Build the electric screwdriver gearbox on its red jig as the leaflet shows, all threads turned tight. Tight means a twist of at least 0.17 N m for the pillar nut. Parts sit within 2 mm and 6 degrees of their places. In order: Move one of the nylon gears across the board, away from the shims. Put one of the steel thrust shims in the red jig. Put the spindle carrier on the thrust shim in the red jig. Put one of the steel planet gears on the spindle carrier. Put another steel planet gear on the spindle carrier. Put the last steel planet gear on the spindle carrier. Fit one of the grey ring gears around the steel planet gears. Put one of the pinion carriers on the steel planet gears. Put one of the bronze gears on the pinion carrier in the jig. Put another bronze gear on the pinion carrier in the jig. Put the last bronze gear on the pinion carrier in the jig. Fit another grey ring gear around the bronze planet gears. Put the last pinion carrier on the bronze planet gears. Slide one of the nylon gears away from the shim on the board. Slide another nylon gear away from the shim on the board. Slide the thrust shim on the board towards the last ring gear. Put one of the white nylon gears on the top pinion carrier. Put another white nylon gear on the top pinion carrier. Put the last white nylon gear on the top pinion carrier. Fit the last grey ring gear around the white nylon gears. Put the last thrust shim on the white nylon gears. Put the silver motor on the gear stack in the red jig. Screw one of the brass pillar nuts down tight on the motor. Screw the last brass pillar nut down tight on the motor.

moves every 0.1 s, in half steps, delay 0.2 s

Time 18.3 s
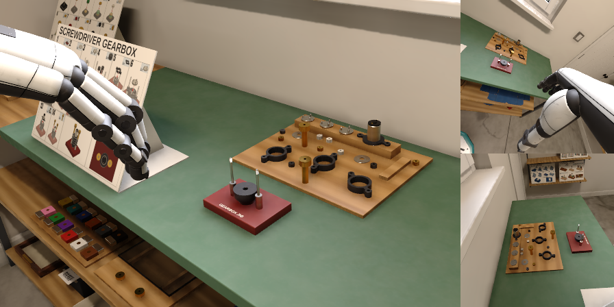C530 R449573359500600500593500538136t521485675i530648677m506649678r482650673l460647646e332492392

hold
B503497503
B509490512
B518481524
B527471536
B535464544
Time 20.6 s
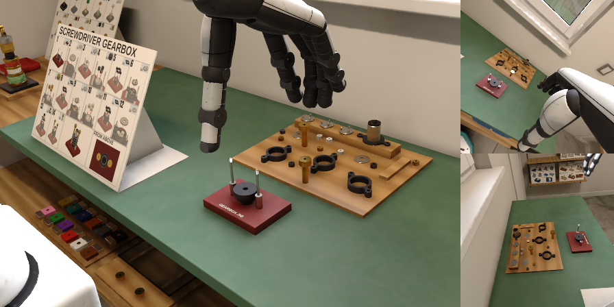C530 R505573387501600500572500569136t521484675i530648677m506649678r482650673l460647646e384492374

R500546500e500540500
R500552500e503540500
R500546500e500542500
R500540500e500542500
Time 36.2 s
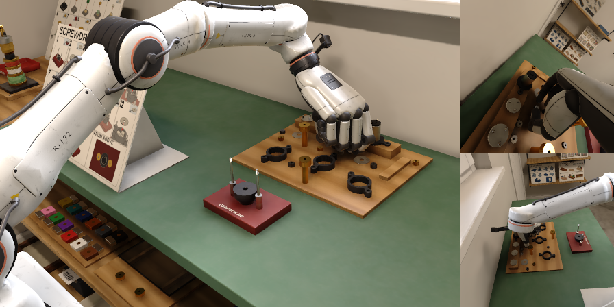C530 R552645484501600499565499424006t524547655i525587656m509562605r486557594l469555585e458564431

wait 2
Rt500503499i500498500
Rt500505499i500495500
hold
Rt500503500i501495500
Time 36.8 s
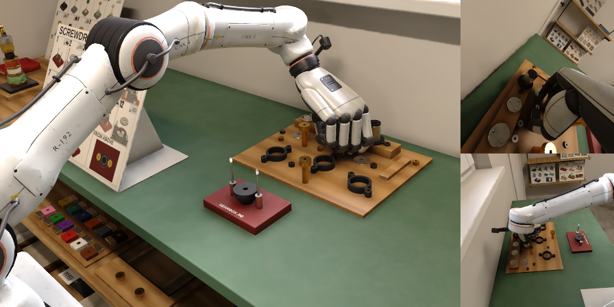C530 R552646484501600499565499424006t524547655i525587656m509562605r486557594l469555585e458565431

Rt500502500i501495500
Rt500502500i501495500
Rt500503500i500495500
Rt500499500i500499500
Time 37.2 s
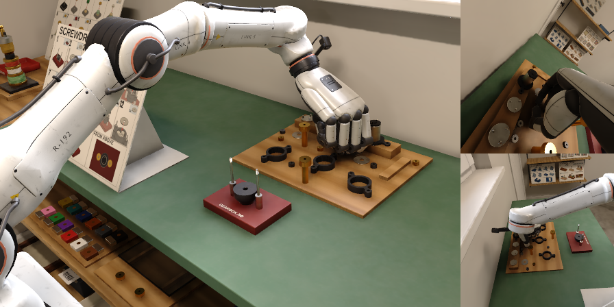C530 R552646484501600499565499424000t525552654i526581657m509562605r486557594l469555585e458565431

Rt500501499i500498498m500500498r500500497l501500498
Rm500500496r500500496l501500496
Rt500503499i500497499m500500495r500500496
Rm500500496r500501496l500501497
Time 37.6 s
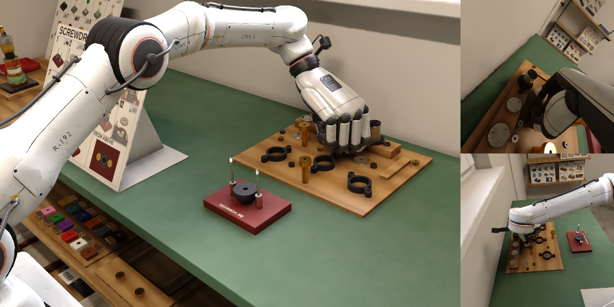C530 R552646484501600499565499424000t524552655i526579657m509562605r486557594l469555585e458565431

Rm500500496l500501497
R500490497r500501497
R500480497
R498466499
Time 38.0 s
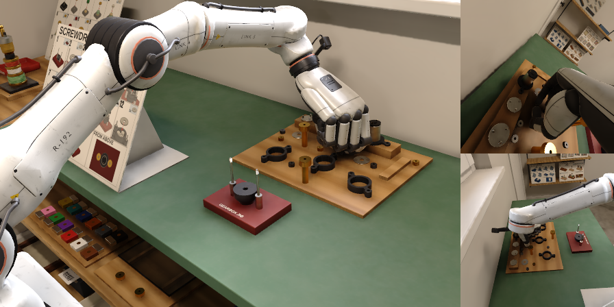C530 R552646484501600499565499424000t524552655i526578657m509562599r486558588l470556580e458565431

R498462499
R498474499
R501490498
R500498497
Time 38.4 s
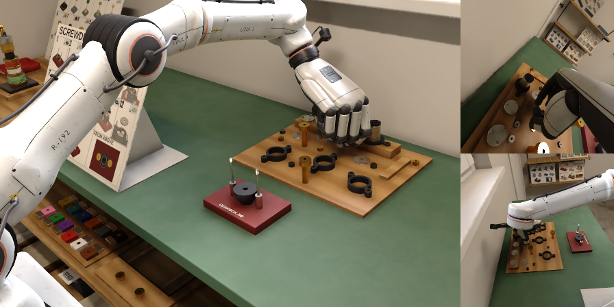C530 R552640484501600499565499424000t524552655i526578657m509562597r486558587l470557579e457563430

R500498497
R499494494
R499486482502498501500
R498476462502496501500
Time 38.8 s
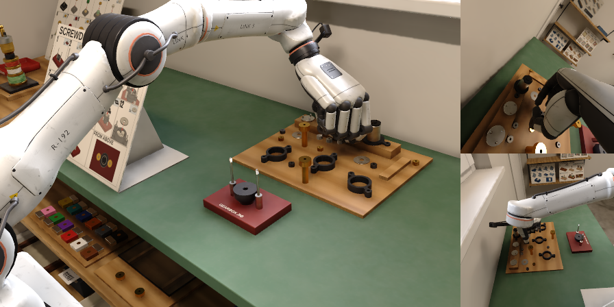C530 R552639484501600499565499424000t524552655i526578657m509562597r486558587l470557579e457563430

R499476433500494500500
R496486410500494500500
R497494399500494500500
R497500399500492500500
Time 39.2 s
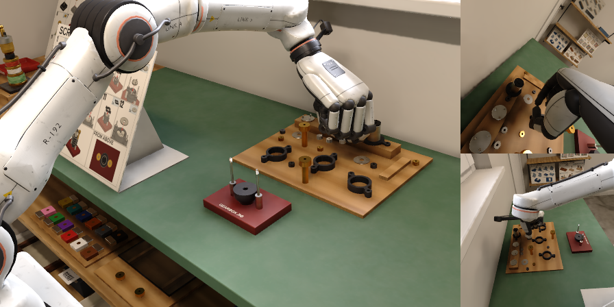C530 R552636479501600500567499426000t524552655i526578657m509562597r486558587l470557579e455553424

R495504398500492500500
R495506402500494500500
R495512408497494500500
R497520419497494500500
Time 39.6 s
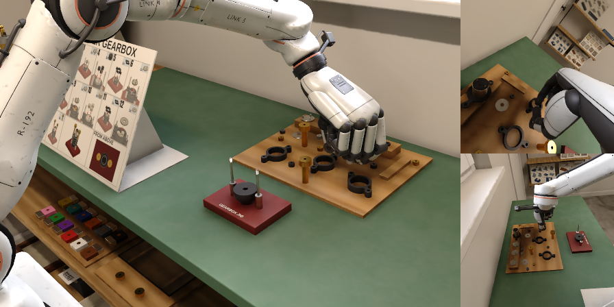C530 R551636455501600500572500430000t524552655i526578657m509562597r486558587l470557579e449538410

R497528446
R499530474
R498520493498500499500
hold
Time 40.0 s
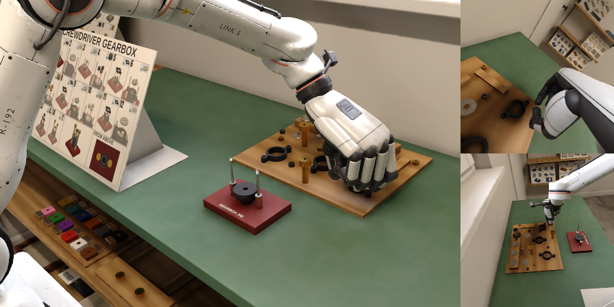C530 R551639439500600500574500433000t524552655i526578657m509562597r486558587l470557579e447532402

R498496499
hold
hold
R498504499
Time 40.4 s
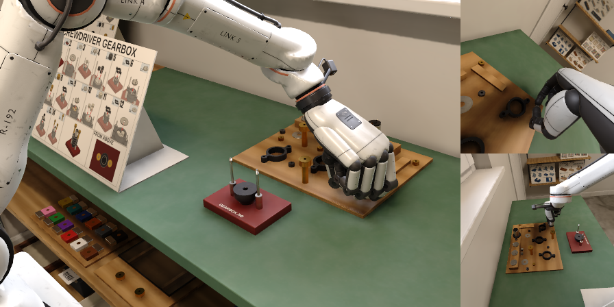C530 R550643437501600499575499433000t524552655i526578657m509562597r486558587l470557579e447532402

R498508499
R497512500
R497510500
hold
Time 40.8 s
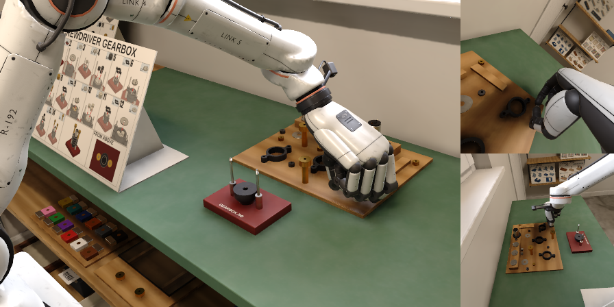C530 R550644437501600499574499433000t524552655i526578657m509562597r486558587l470557579e447533402

R498500499
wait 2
Ri500498499
Rt500501500i500499500
Rt500499500i500501500
